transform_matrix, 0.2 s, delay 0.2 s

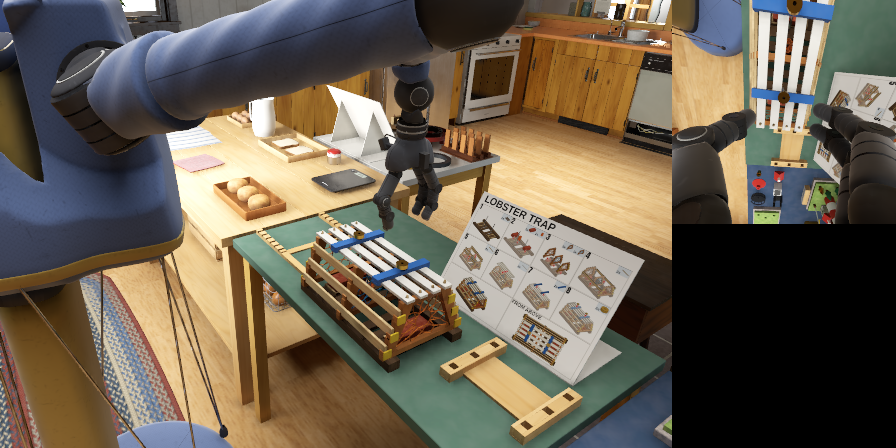R 628 -265 1093, 2 1 -100, 97 23 2, 74, tips 0 -49 177, 15 48 178, -15 47 178. Camera 96 -1127 1575, 35 82 -45, 92 -39 1
matrix: -0.229 0.973 0.019 0.628 0.973 0.229 0.011 -0.265 0.007 0.021 -1.000 1.093; gripper: 0.074; thumb: 0.000 -0.049 0.177; index: 0.015 0.048 0.178; middle: -0.015 0.047 0.178

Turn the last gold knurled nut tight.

done
